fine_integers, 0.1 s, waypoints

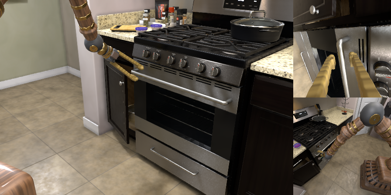R 1097 53 686, 67 -39 -63, 61 -19 76, 48. Camera -202 -693 1196, 81 43 -41, 47 -88 0
109683,5297,68553,19117,12841,4695,4760

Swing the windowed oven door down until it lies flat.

109999,4975,68113,19108,12885,4666,760
